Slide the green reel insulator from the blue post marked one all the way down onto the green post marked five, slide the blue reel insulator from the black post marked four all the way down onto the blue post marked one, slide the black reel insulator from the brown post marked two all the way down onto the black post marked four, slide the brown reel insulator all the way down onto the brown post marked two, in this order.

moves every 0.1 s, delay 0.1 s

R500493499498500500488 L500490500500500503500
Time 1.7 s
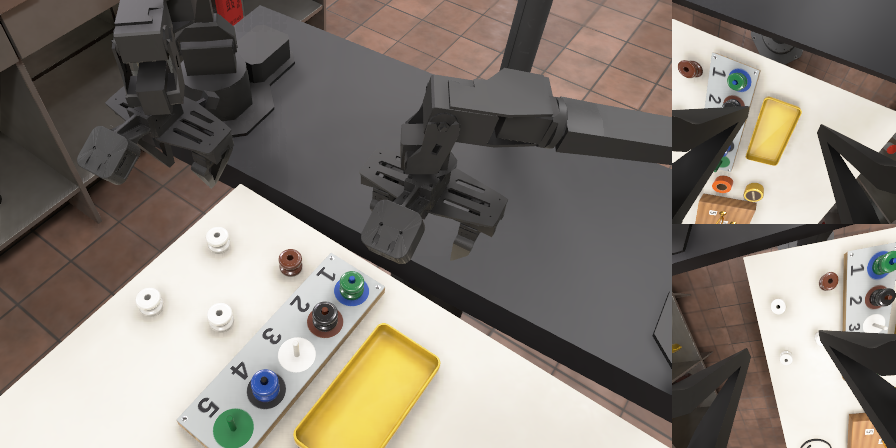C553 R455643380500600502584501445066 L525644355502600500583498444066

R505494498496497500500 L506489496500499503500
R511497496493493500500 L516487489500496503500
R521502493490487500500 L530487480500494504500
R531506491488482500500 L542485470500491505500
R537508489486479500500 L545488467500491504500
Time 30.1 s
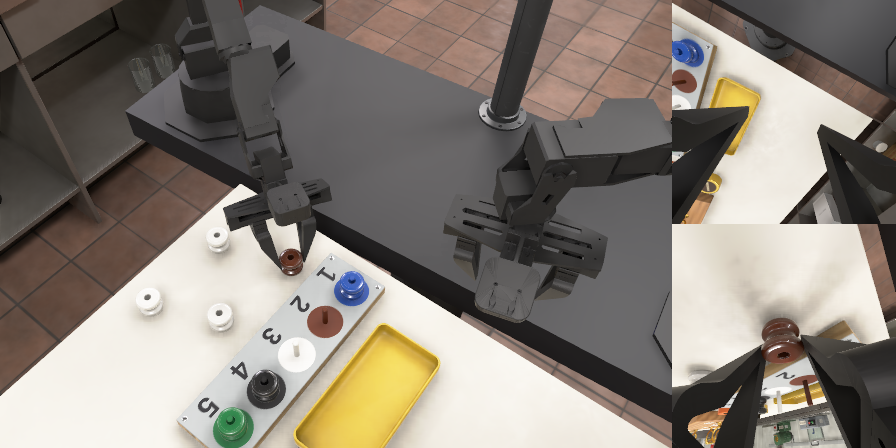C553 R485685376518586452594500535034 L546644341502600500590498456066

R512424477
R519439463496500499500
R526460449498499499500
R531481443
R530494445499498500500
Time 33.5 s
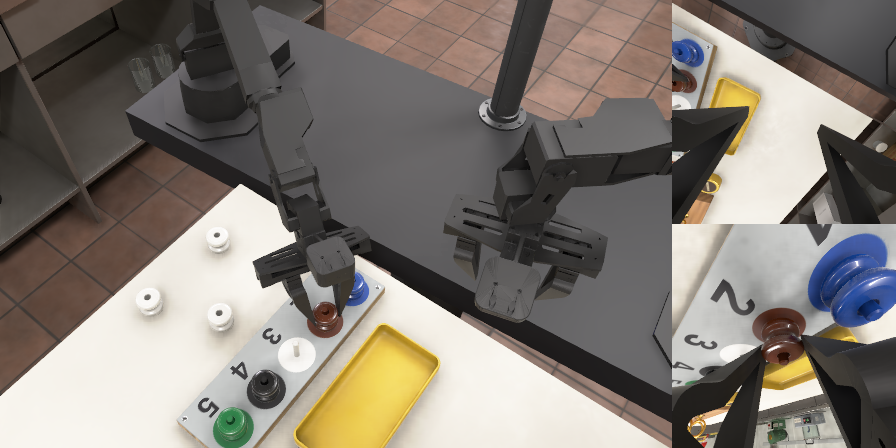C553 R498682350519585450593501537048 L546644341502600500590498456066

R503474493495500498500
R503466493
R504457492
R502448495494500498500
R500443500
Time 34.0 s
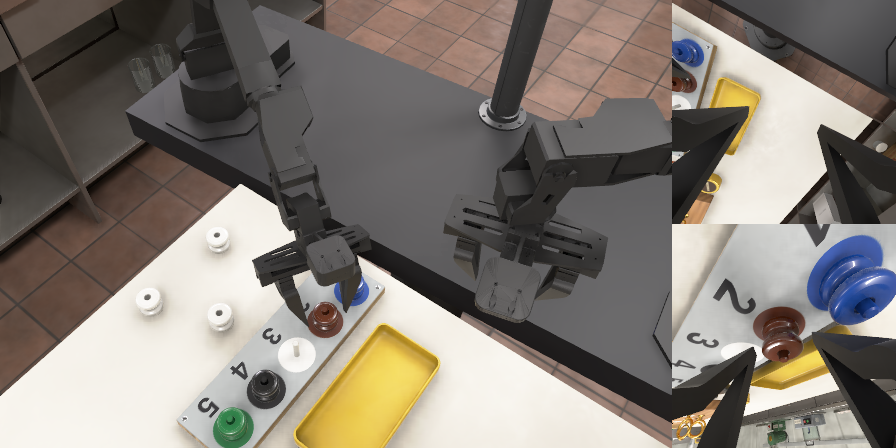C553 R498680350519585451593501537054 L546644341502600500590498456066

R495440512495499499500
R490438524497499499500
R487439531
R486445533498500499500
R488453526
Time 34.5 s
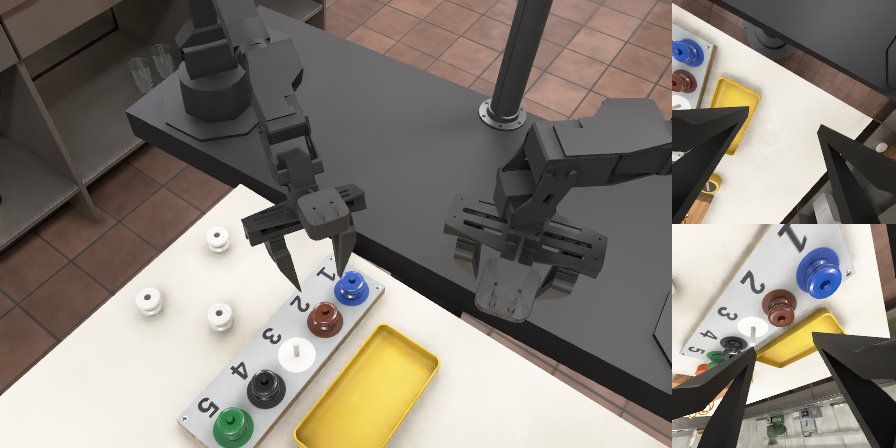C553 R495663358519585450593502538054 L546644341502600500590498456066

R492462519
R495471512
R497477508
R499481504
hold
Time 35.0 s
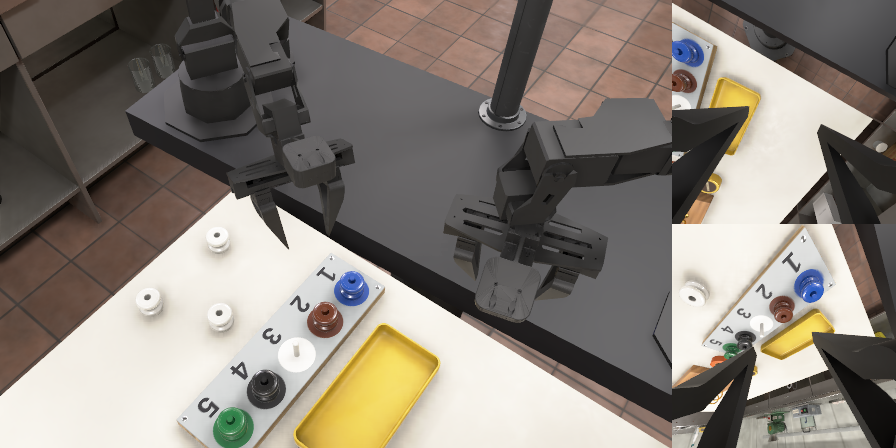C553 R493654364518585451593502538054 L546644341502600500590498456066

hold
hold
hold
hold
hold
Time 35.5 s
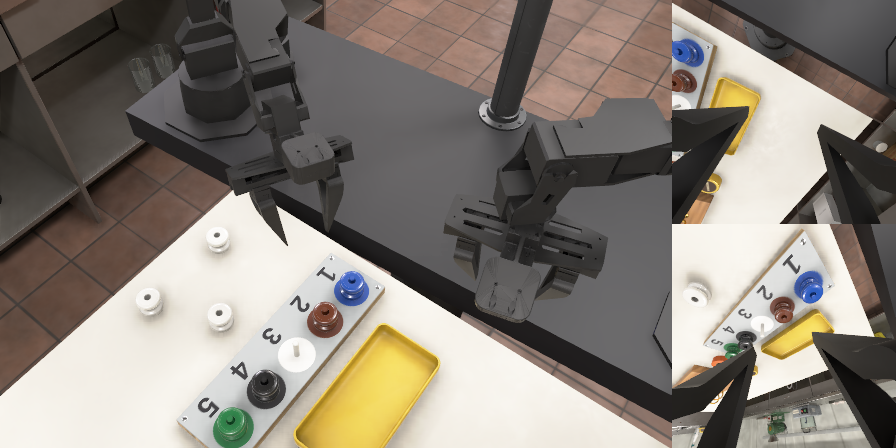C553 R493654364518585451593502537054 L546644341502600500590498456066

hold
hold
hold
hold
hold
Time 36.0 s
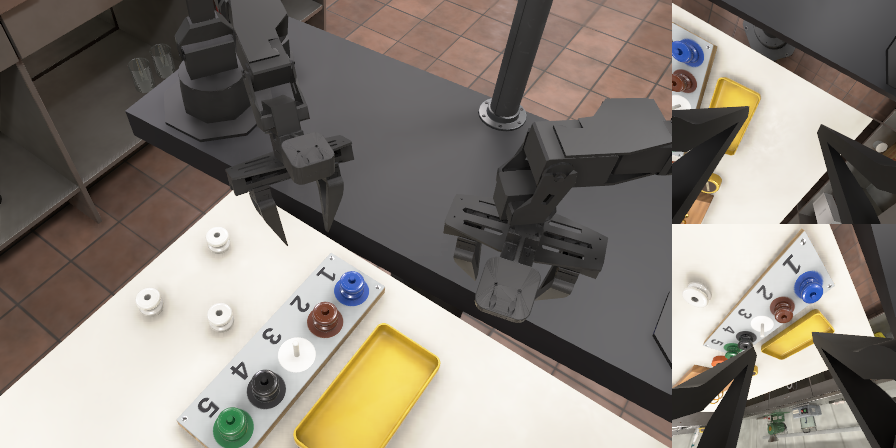C553 R493654364518585451593502537054 L546644341502600500590498456066

done
